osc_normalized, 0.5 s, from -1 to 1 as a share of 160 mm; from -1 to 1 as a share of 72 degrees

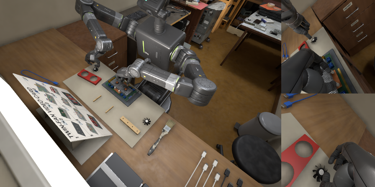R 428 -251 846, 0 1 -100, 32 -95 -1, 11, tips 18 29 106, 18 66 108, 6 44 74, -10 40 66, -22 39 60. L 382 9 868, 0 0 -100, 2 100 0, 11, tips 15 -28 125, 15 -65 126, 6 -44 74, -10 -40 66, -22 -39 60. Base. Camera 786 416 1531, -48 -33 -81, -66 75 9

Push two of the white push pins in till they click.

[-0.003, -0.001, 0.001, 0.000, 0.000, 0.000, 0.77, 0.000, 0.000, 0.000, 0.000, 0.000, 0.000, 0.000, 0.000, 0.000, 0.000, 0.000, 0.000, 0.000, 0.000, 0.000, -0.001, 0.008, -0.113, -0.012, 0.003, 0.001, 0.75, 0.000, 0.000, 0.000, 0.000, 0.000, 0.000, 0.000, 0.000, 0.000, 0.000, 0.000, 0.000, 0.000, 0.000, 0.000, 0.000, 0.000, 0.000]
